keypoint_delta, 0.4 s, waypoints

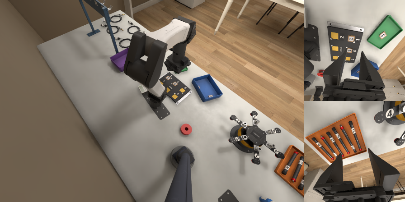R 628 506 -5, 3 100 4, -51 -2 86, 75. L 106 521 483, 10 100 -1, 76 -7 65, 40. Camera 625, 0 89 46, 100 0 0

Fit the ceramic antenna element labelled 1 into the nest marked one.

R500500500 L499499498493501493500498499
